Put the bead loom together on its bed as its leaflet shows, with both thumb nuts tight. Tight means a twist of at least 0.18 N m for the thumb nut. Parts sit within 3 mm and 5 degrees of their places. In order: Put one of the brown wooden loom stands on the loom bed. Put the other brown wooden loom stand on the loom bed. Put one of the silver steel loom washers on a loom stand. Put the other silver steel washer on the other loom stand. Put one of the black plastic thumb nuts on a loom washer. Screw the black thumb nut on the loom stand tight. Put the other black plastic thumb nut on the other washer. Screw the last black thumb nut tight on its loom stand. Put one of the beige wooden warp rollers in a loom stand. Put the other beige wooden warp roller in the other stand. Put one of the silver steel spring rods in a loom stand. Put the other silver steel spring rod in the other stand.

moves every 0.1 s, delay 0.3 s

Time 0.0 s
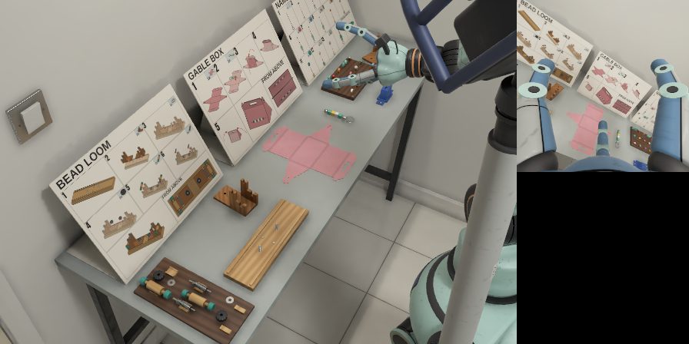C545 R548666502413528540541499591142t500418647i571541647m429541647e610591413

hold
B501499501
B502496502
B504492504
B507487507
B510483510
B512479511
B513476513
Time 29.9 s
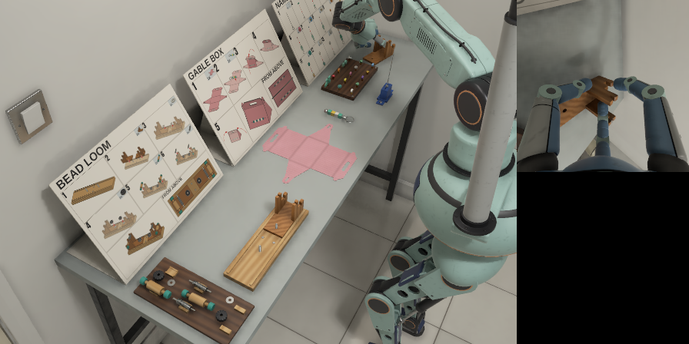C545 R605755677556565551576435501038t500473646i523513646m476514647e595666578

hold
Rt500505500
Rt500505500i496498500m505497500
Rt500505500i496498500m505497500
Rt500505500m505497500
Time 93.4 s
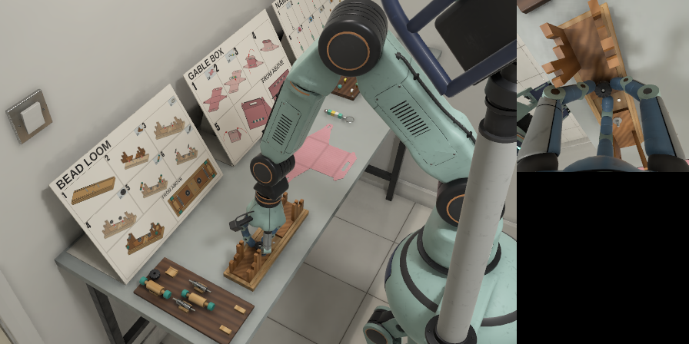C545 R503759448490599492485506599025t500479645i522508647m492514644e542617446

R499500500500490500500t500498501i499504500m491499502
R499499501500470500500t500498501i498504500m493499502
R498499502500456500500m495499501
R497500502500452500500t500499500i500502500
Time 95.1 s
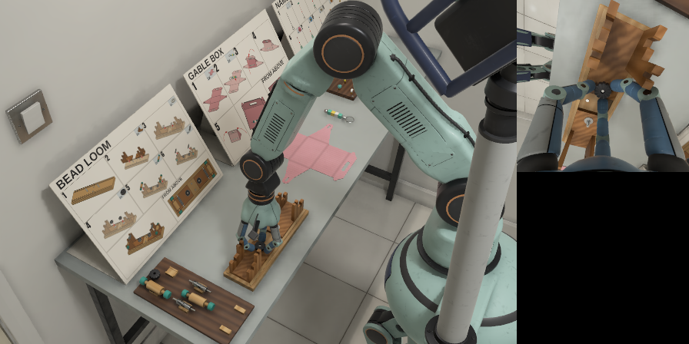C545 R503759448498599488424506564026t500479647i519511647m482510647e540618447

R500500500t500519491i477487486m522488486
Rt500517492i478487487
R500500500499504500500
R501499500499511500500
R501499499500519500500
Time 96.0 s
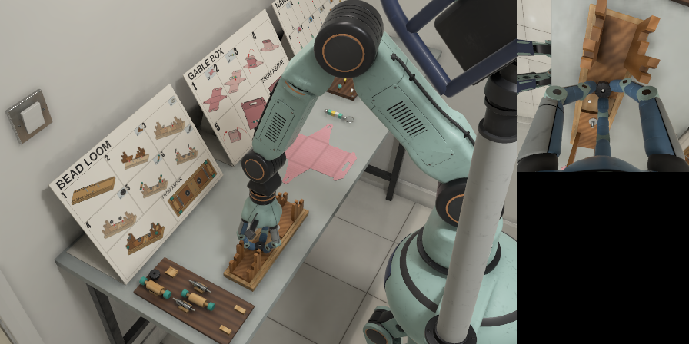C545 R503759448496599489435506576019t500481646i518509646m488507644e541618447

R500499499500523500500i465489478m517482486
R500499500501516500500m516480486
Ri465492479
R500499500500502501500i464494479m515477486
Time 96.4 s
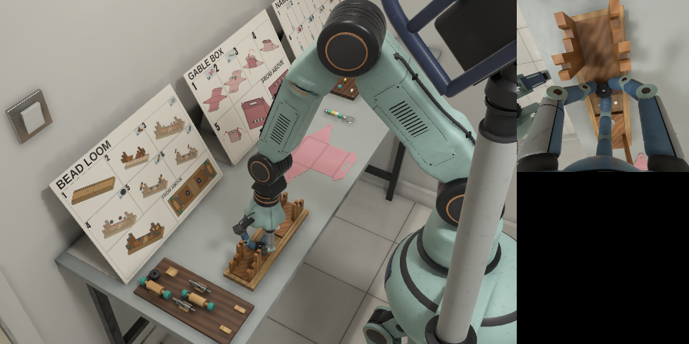C545 R503759448492599491472507596020t500482646i521505646m492511643e541617446

hold
R500499501500501500500t501522488i463495479m514476485
Ri463496478m514475484
hold
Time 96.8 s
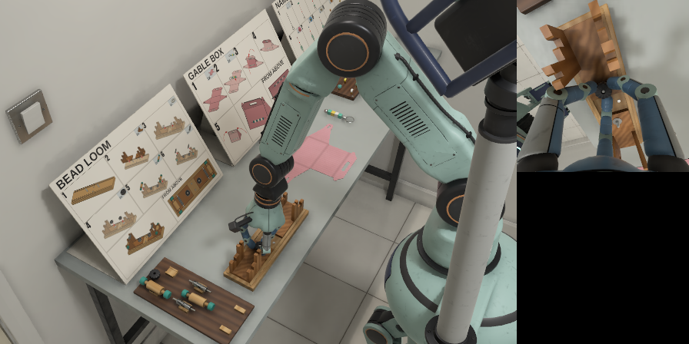C545 R503759448490599492485506599020t500482645i520504646m492513643e542617445

Rt501522487i463497478m513474484
hold
Rt501512495i479498491m508486493
Rt500500501i500499500m501500500
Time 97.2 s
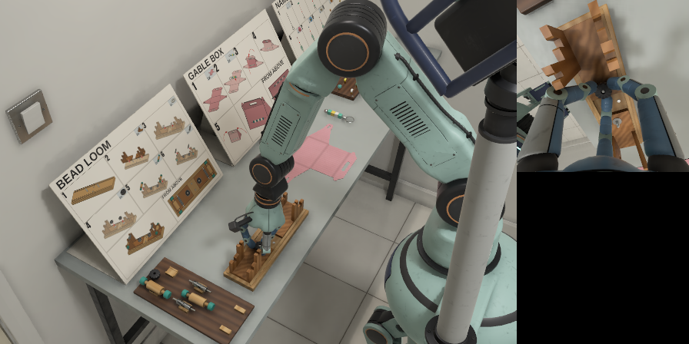C545 R503759448490599493485506599019t500482645i520504646m492512644e542617445

Rt500498500i502501500m499501500
Rt500496500i503502500m497502500
Rt500497499i502503499m496501500
Rm497501500
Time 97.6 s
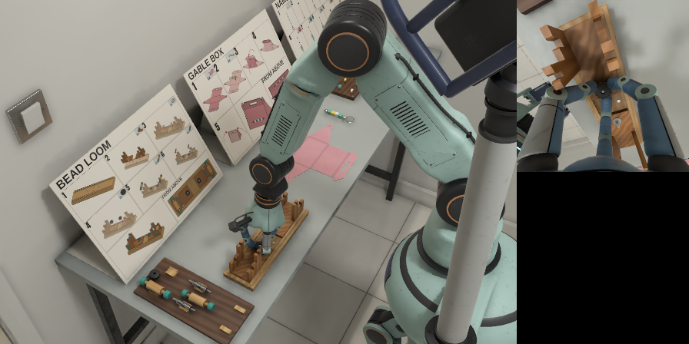C545 R503759448490599493485506599021t500481646i520504646m491512644e542617445

hold
Rt500499500i500503500m494500501
Ri499505501m493499502
Rt500498501m492499502
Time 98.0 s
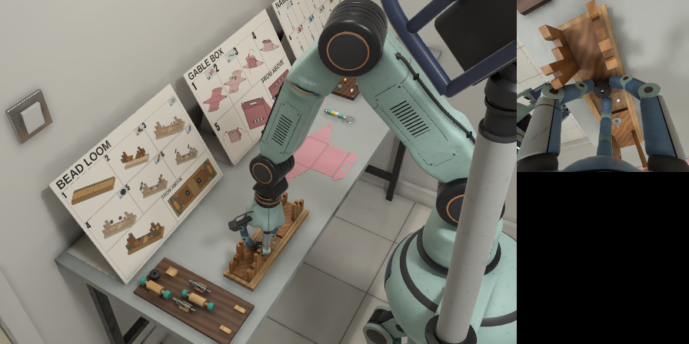C545 R503759448490599493486506599027t500477646i523506646m489514644e542617445

Ri499503501
Ri499502500
Rm498500501
R500495500500497500500t500502499i496499498m501498499
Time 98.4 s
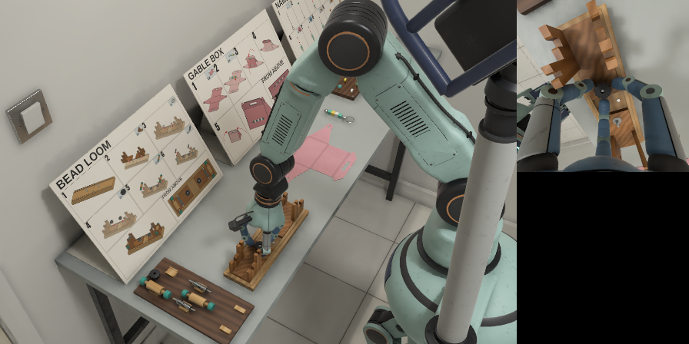C545 R503759448490599493486506599033t500475646i523511647m481513646e542617445

R500485500500491500500t500507498i491496497m507495498
R497473500500490500500t500503499i497498499m503498499
R491465498500493500500t500506498i493496497m507495497
R481464495501495499500t500497502i504502502m497502502
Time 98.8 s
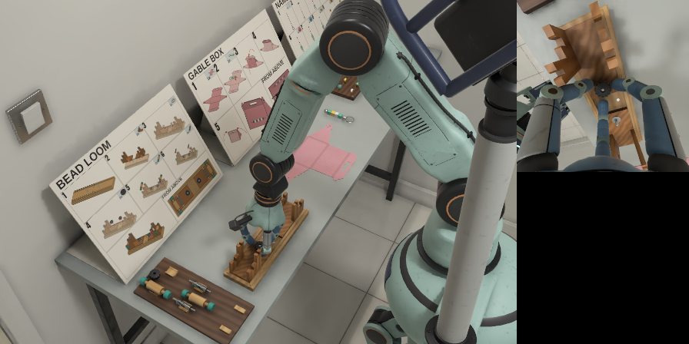C545 R503757448490599492482506598032t500476646i520512646m479512646e542616445

R468468491502494498500t500497501
R458476488502493498500
R452485486502493499500
R451493485502492499500m499500500
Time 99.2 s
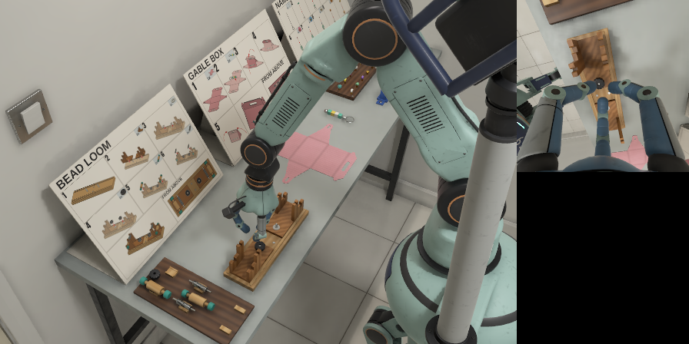C545 R497742446492599492471505596024t500479646i517510645m483510645e550609442

R449497485502492499500
R448500485502492499500
R448503485502492499500
R450507485502492499500
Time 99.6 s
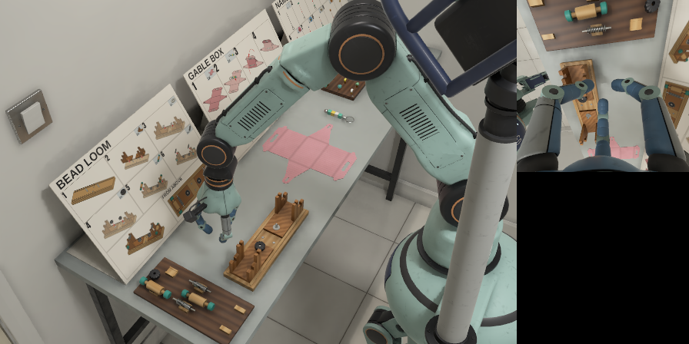C545 R480736441494600495462503592030t500476646i520512647m480512647e544613437

R451512485502492499500
R456520486502493499500
R464530489502494499500
R475533493501495500500
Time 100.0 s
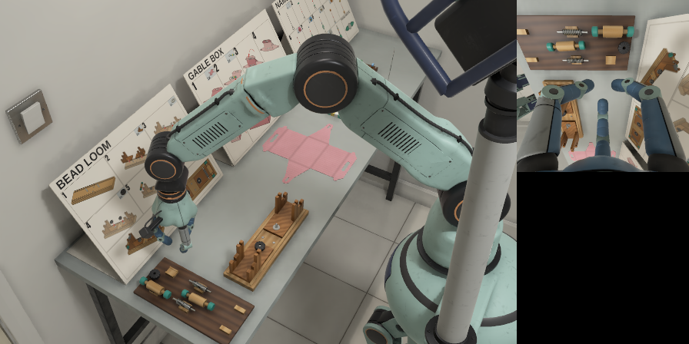C545 R455738433498600498450501586031t500476646i520512647m480512647e530626433

R488528497
R497518500
R500508500
hold
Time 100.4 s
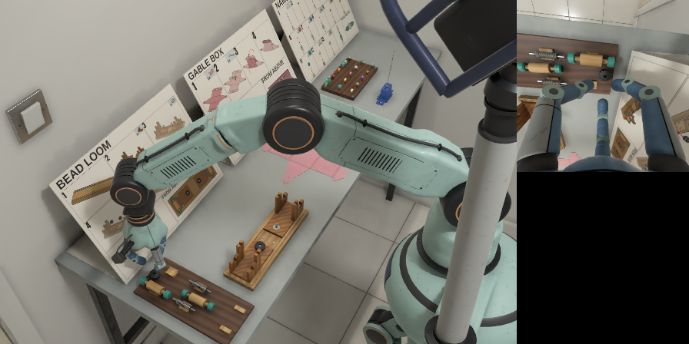C545 R441750429501600500443501582031t500476646i520512647m480512647e518645429

hold
hold
hold
hold
hold
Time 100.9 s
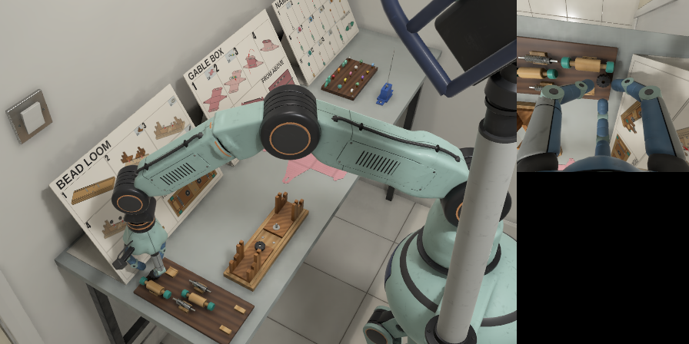C545 R441753429500600500443500582031t500476646i520512647m480512647e517648429

R500509501
R500517501501500500500
R500518500
R500514500
R500510500
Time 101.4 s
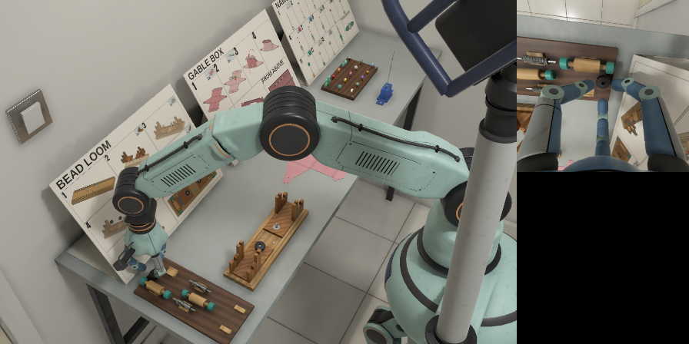C545 R441756429500600500443500582031t500476646i520512647m480512647e516649429

R500506500
R500503500
hold
hold
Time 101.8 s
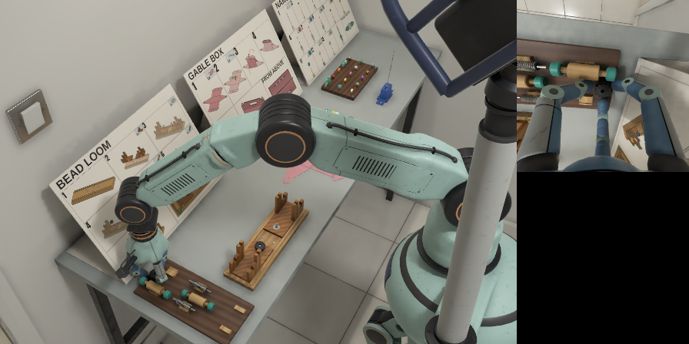C545 R441761429500600500443499582031t500476646i520512647m480512647e515653429

R500500500t500504500i496498500m505497500
hold
Ri496497500
Rt500504501i496497500m505497500
Rt500502499i496498498m504498498
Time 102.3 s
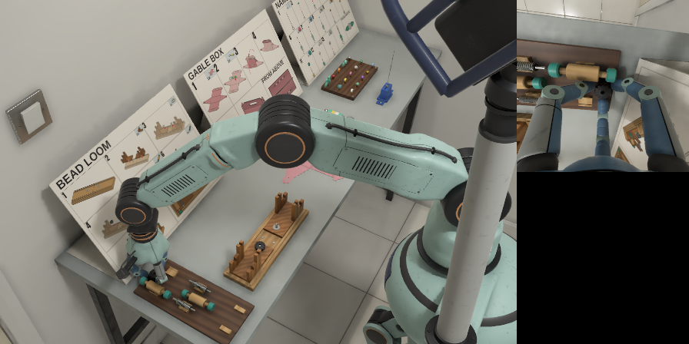C545 R441762429500600500443499582030t500477646i520511647m480511647e515654429

Rt500507497i490494495m510494495
Rt500512494i484491491m516491490
Rt500512494i484491491m516491490
Rt500512494
hold
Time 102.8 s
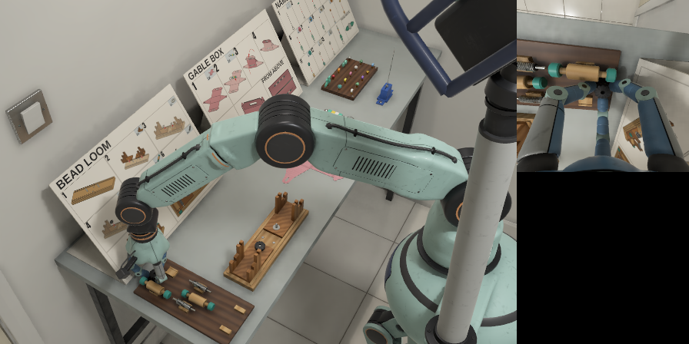C545 R441762429500600500443499582022t500480647i517509647m484509647e515654429

Rm515491492
hold
hold
R500494500
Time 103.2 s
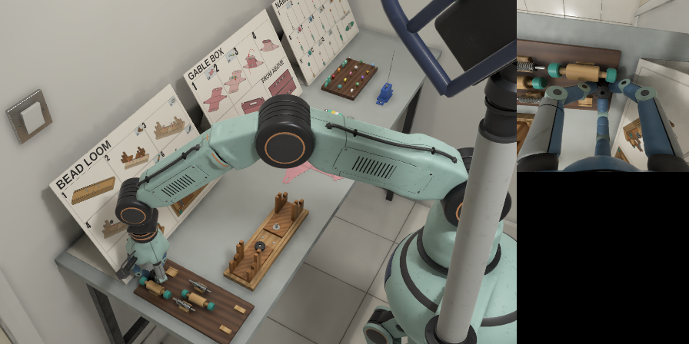C545 R441762429500600500443499582020t500481646i516509646m485509646e515654429

R500486500
R504476501500496500500
R509468504500489499500
R517467509500477499500
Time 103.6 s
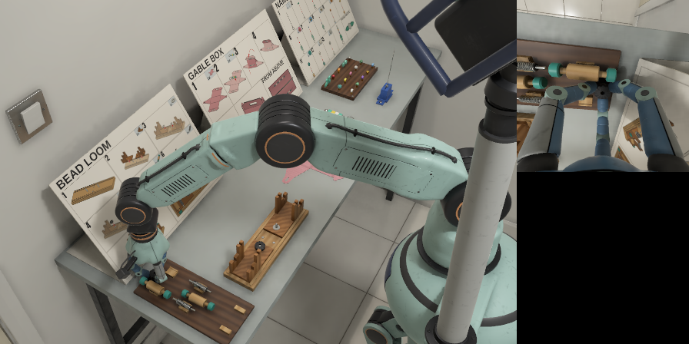C545 R441761429500600500443499582020t500481646i516509646m485509646e515653429

R525472513499467499500
R530479515499462499500
R531486515500462499500
R532491515500462499500
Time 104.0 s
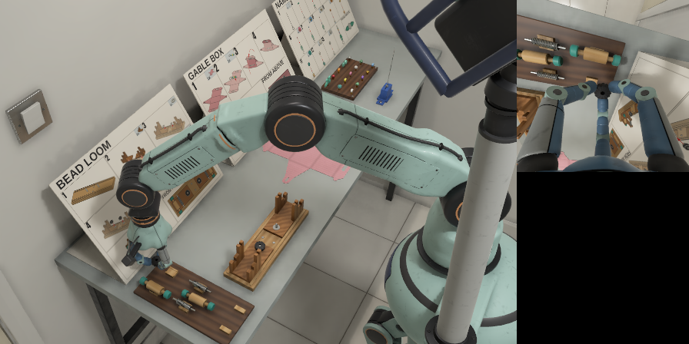C545 R445749431500600501429499570020t500481646i516509646m485509646e520642430

R532494515500462499500
R532496515499461499500
R533497516499461499500
R533498515500462499500
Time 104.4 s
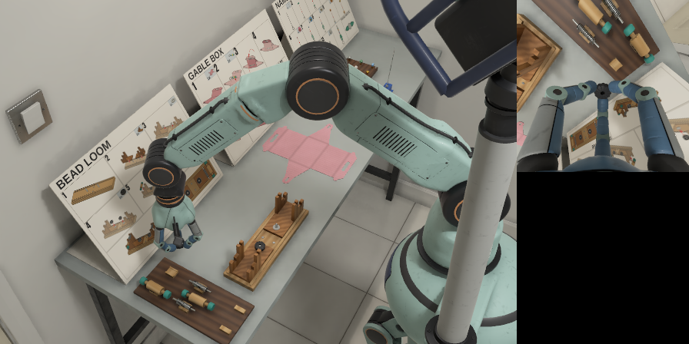C545 R456742437499600501404499527020t500481646i516509646m485509646e528629434

R532499515500462499500
R532500515500462499500
R532500516500462499500
R532500516500462499500
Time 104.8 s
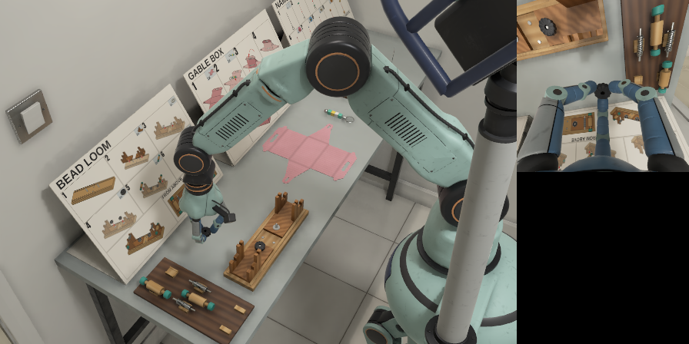C545 R472741445499600500407500463020t500481646i516509646m485509646e536620438

R532501516500461499500
R532502515500461499500
R532502515499461500500
R532503515499462500500
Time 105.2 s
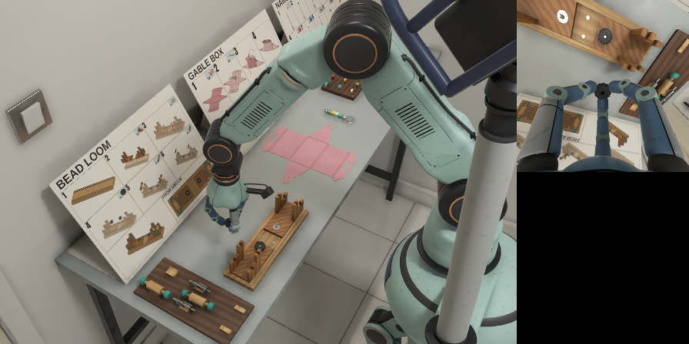C545 R485741451500600500437500422020t500481646i516509646m485509646e544614441

R532506515500462499500
R531511515500462499500
R528516513500464500500
R519519509500475500500
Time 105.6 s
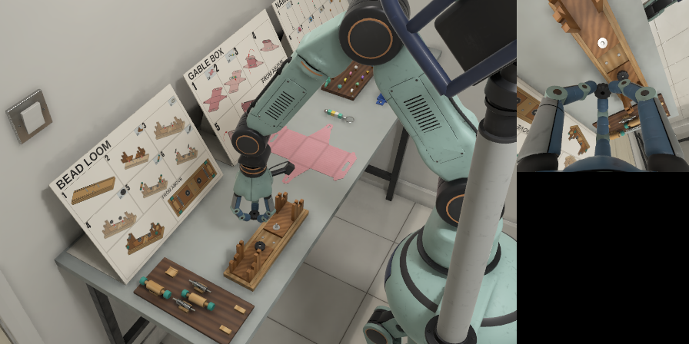C545 R501742458499600500498500400020t500481646i516509646m485509646e550610444

R510520504500488499500
R503513501
R500504500501499500500
hold
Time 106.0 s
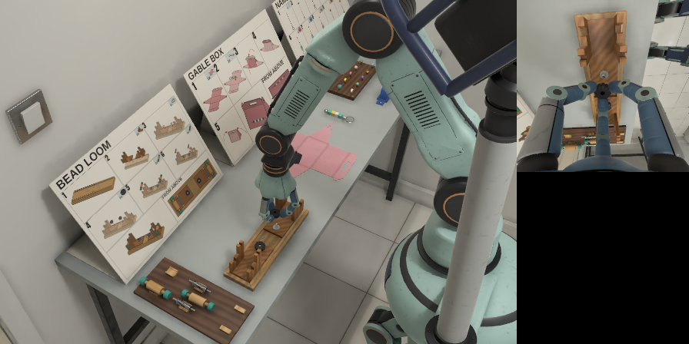C545 R512748464499600500545500411020t500481646i516509646m485509646e551610449

hold
hold
Ri486490492m514490492
hold
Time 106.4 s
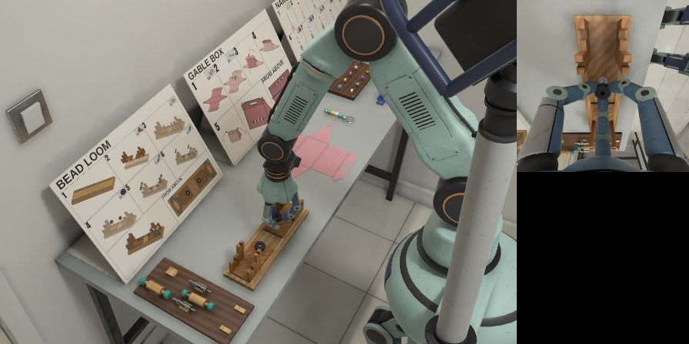C545 R513752464500600501549501413020t500481646i516509646m485509646e549612450

hold
R500505500
R500510500
R499510500
R500508500
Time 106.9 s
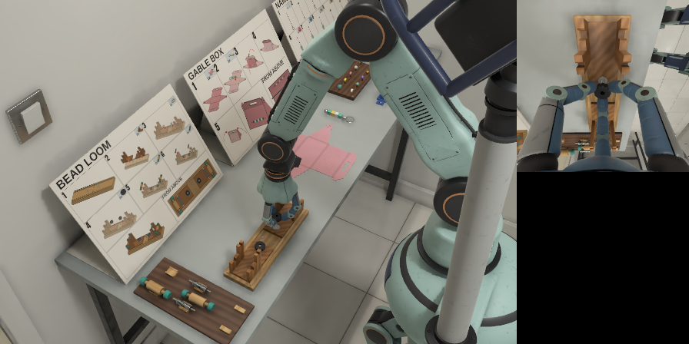C545 R513752464500600501548501413020t500481646i516509646m485508646e549612449

R500508499
R500508500
R500505500
hold
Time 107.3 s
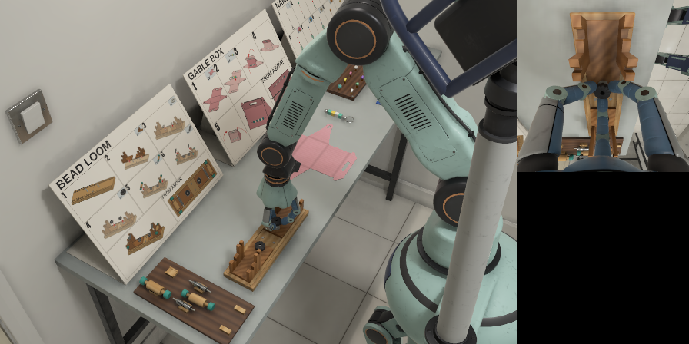C545 R513756464500600501548501412020t500481646i516509646m485508646e546614451

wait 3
Rt500506497i493495496m507495496
Rt500501500i499500500m501500500
Rt500498500i502501500m498501500
Rt500496500i503502500m496502500
Rt500490500i509505500m490506500
Rt500489500i509505500m489506500
Rt500494500i507504500m493505500
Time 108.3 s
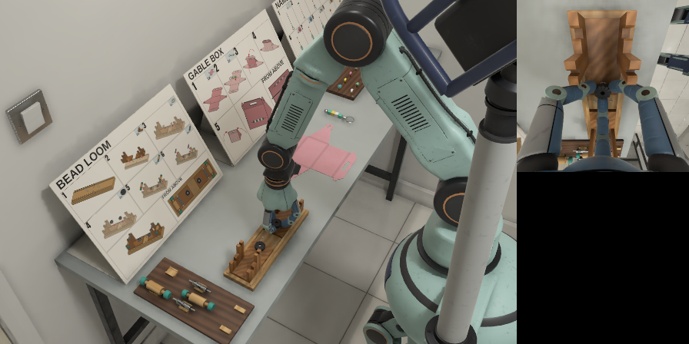C545 R513758464500600501548501412023t500480646i517510646m484509646e545616451

Ri503502500m497502500
R500500494499492500500
R499500484499477500500
R500500478499475500500
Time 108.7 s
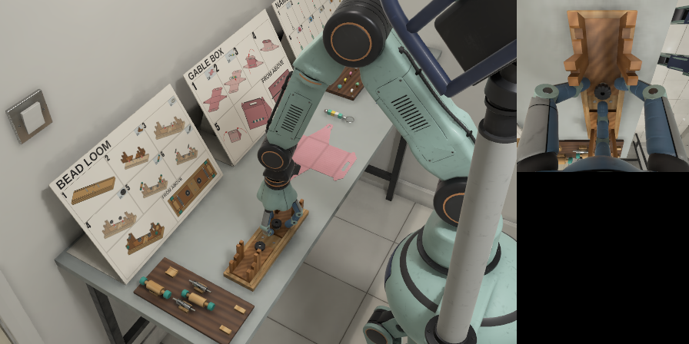C545 R513758464500600501548501412044t500469646i525514646m474515646e545616451

R504500479499486500500
R505500489
R503500502
R503501512
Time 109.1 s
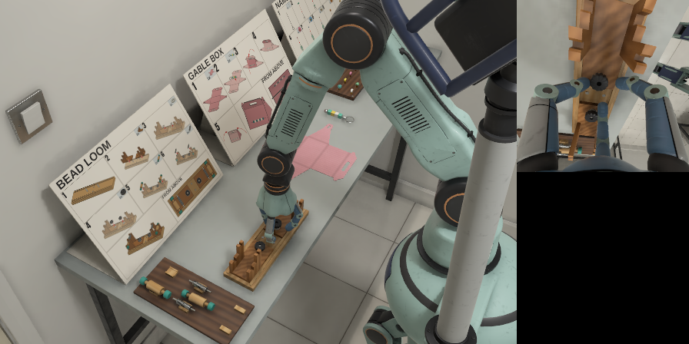C545 R513758458500600500568500427044t500470646i526515646m474515646e544615448

R508501518t500500501
R517501515
R527501507t500504500
R527501492t500508499
